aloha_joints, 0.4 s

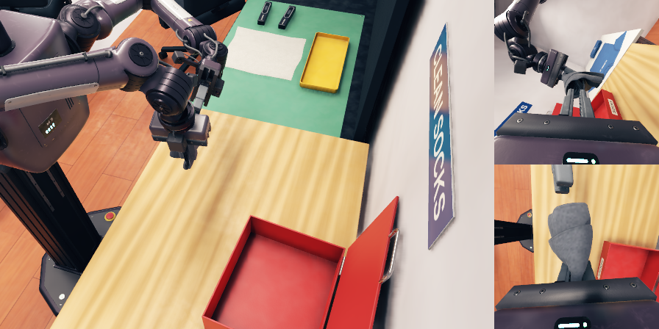R joints 145 15 -127 97 -49 52 -100, 472 -16 299, -2 17 -99, 99 14 0, 14. L joints 51 82 -60 122 -4 43 7, 447 104 318, 14 -99 0, -32 -5 -95, 10. Torso joints 681. Base. Camera 755 -529 961, -18 61 -77, 96 28 0
[0.893, 1.424, -1.045, 2.124, -0.068, 0.754, 0.114, 0.09, 2.527, 0.254, -2.215, 1.700, -0.855, 0.903, -1.738, 0.13, 0.681, 0.000, 0.000, 0.000]

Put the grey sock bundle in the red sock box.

[0.894, 1.420, -1.044, 2.127, -0.071, 0.748, 0.113, 0.09, 2.527, 0.255, -2.214, 1.701, -0.855, 0.902, -1.737, 0.07, 0.681, 0.000, 0.000, 0.000]
